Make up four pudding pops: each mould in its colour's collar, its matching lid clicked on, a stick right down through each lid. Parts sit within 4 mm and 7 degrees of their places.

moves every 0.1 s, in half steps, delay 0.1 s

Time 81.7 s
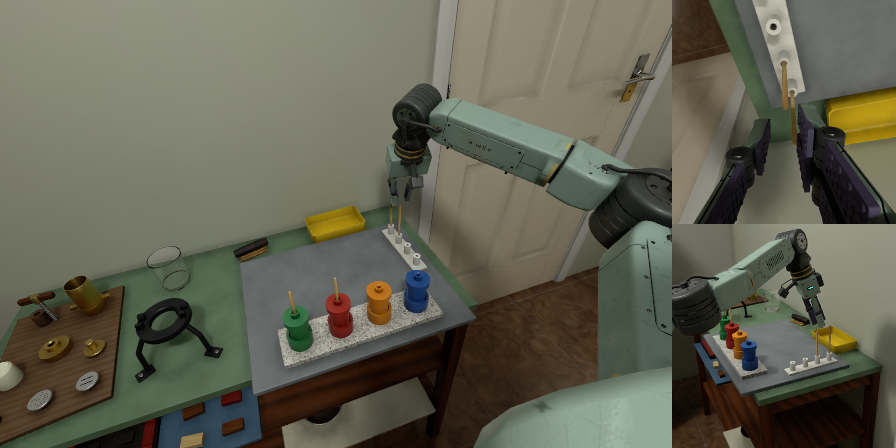C536 R531604419497594534400500492022e596567337

hold
R498516499
R497534497
R499550497
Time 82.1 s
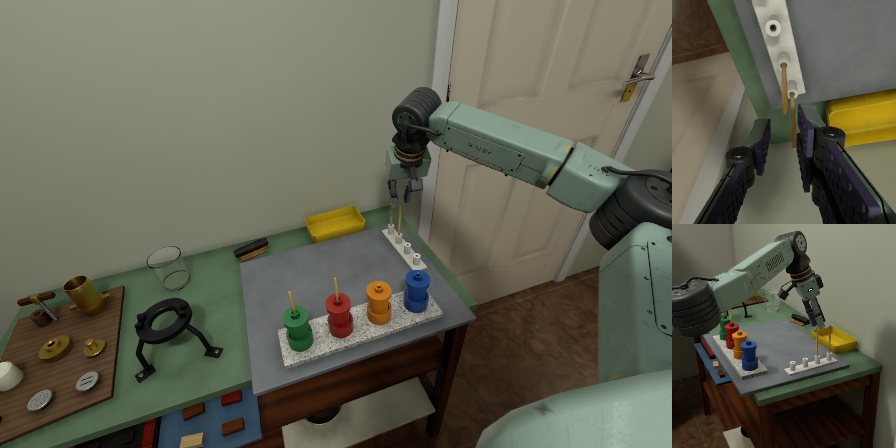C536 R531607419497594534400500492022e597567337

R501556498e506532502
R501546498e506530500
R500530500
R500516500
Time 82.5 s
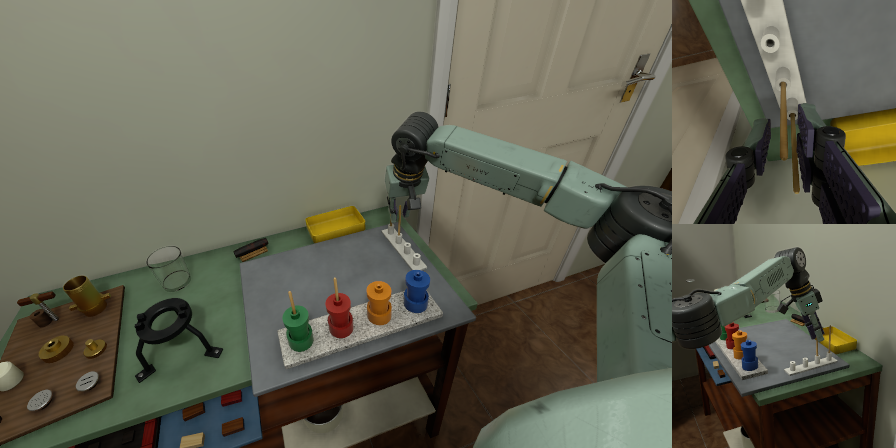C536 R531617418497594534400500492022e598573337

hold
hold
R501500498498500499478
hold
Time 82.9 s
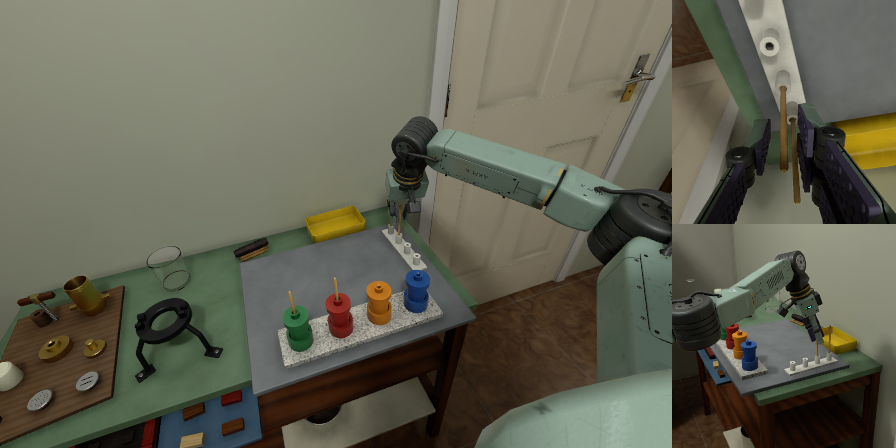C536 R531618418497594534400500492022e598574337

R500500500500500500500
R499500502
hold
hold
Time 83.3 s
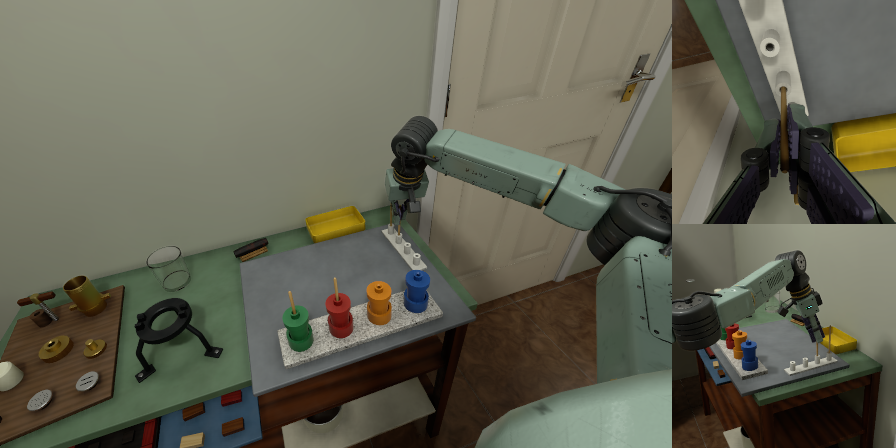C536 R531618418497594534400500492005e598574337

hold
hold
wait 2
R500480500
R500458500
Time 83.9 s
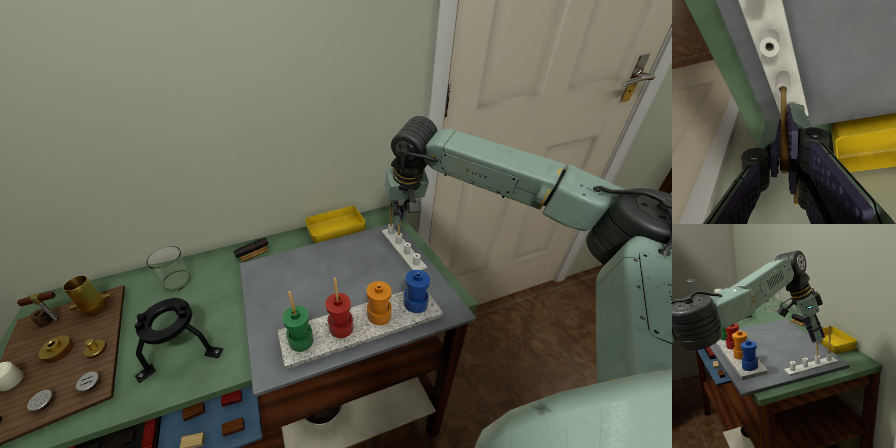C536 R531618418497594534400500492004e598574337

R499442497
R498432495
R494420482
R489418465498500499500
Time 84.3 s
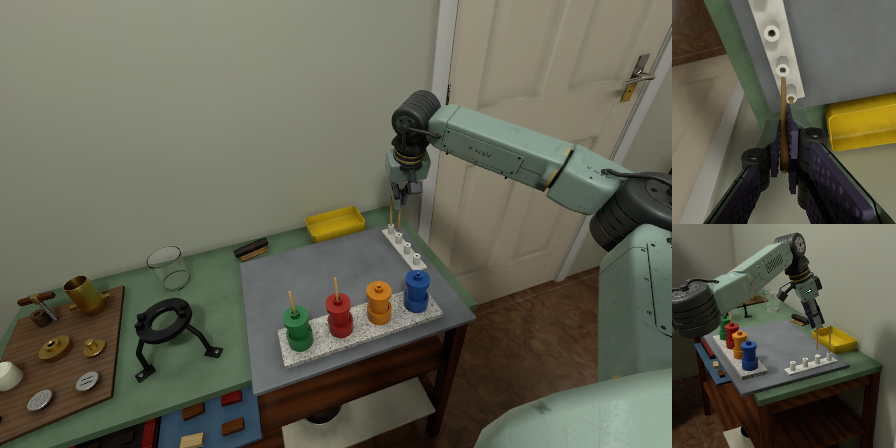C536 R531604417497594534400500492004e597568336

R481430442
R475450425
R473468415497500501500e514484486
R469482409e514492488
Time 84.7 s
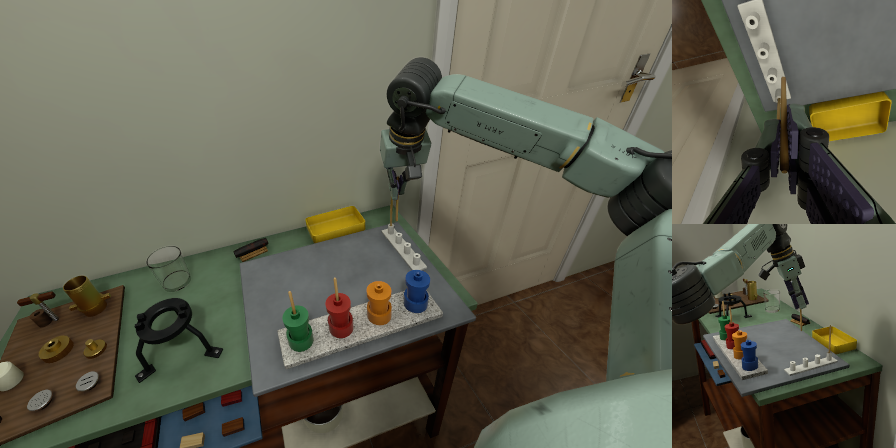C536 R526590403498594534400500492004e598559333

R469494407496500500500
R469500407
R468502404
R470504405
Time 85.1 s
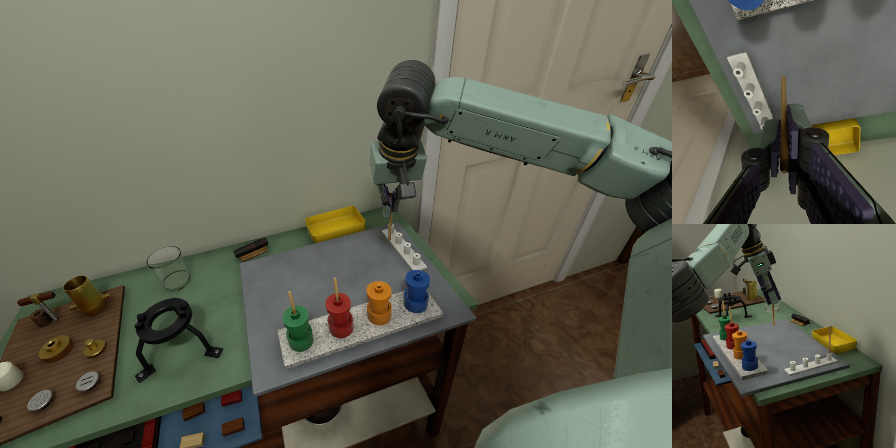C536 R519589383497594533400500492004e601557331

R468506404496500500500
R470508412
R475512431
R483512452
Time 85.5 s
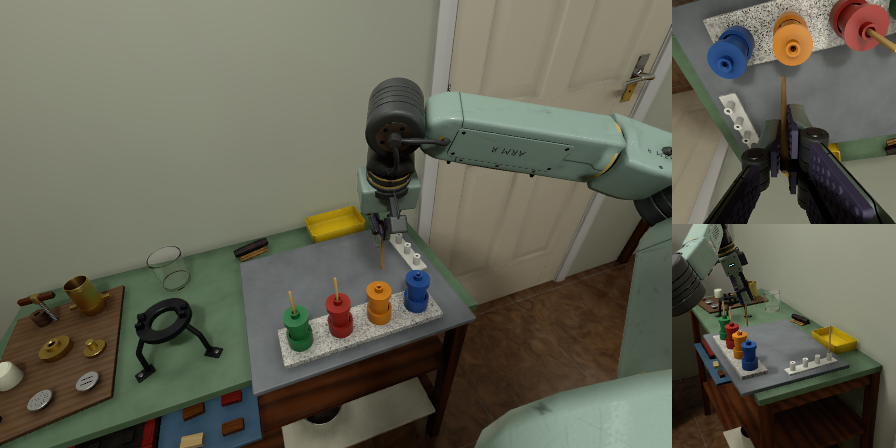C536 R513590363498595532400500492004e601554329

R491508475
hold
hold
hold
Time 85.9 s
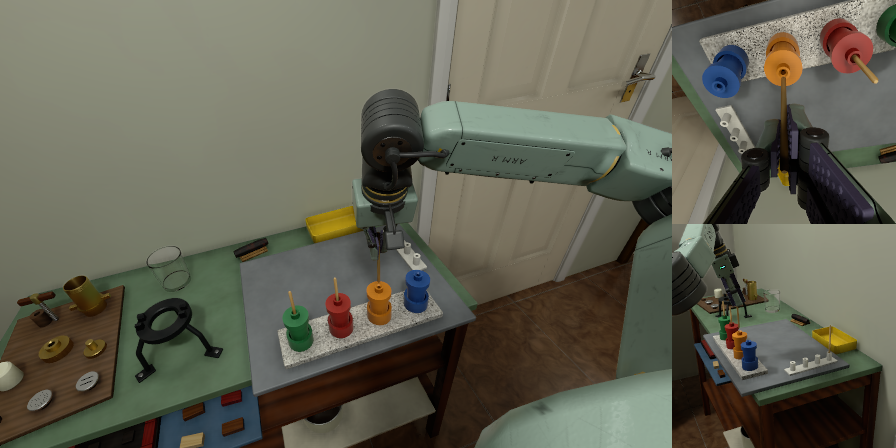C536 R511591358497595531400500492004e600553330

R500510500
R500518500
R500522500
R500522500
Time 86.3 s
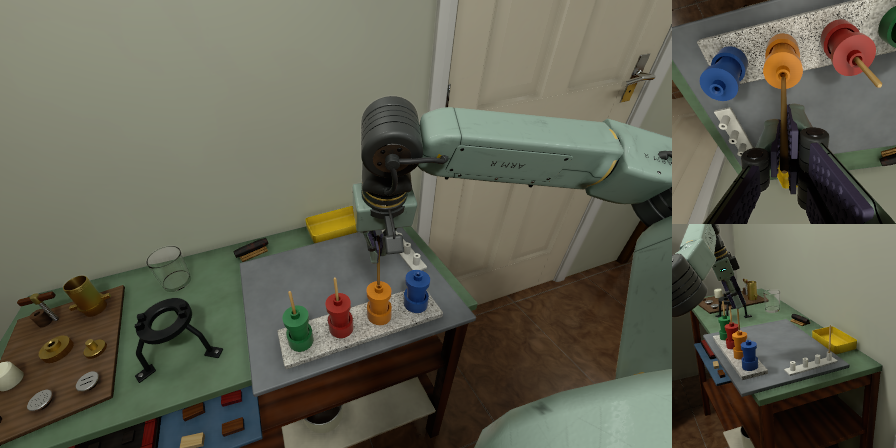C536 R511594358497595531400500492004e600554330

R500524500
R502530501e500520506
R500544500
R500552500
